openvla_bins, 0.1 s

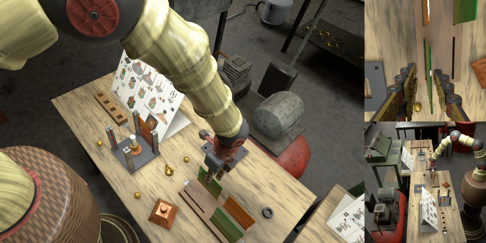R 104 190 774, -7 61 79, -75 49 -44, 28. Camera 863, 6 -61 -79

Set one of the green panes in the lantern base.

128 128 128 128 128 128 1
